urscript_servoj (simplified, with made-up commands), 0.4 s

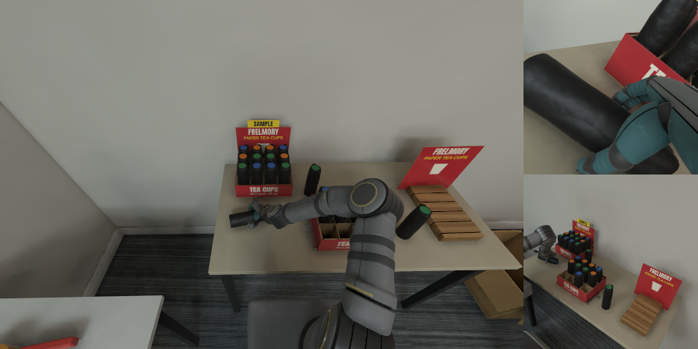R joints 27 66 46 110 19 -25 -47, 515 184 785, 4 29 -96, 97 23 11, 65, tips 13 0 104, 18 78 106, 3 78 106. Torso joints 568. Base. Camera 21 157 1542, 70 -2 -71, -2 -100 0
servoj([0.4784, 1.1555, 0.7991, 1.9164, 0.3394, -0.4285, -0.8264])
rq_move(50)
set_thumb([0.013, 0.000, 0.104])
set_index([0.018, 0.078, 0.106])
set_middle([0.003, 0.078, 0.106])
set_torso([0.568])
set_base([0.000, 0.000, 0.0000])

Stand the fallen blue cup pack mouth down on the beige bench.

servoj([0.8771, 1.4912, 0.9791, 1.8435, -0.0447, -0.1542, -0.7882])
set_thumb([0.013, 0.001, 0.105])
set_index([0.018, 0.079, 0.105])
set_base([0.000, 0.000, -0.0001])
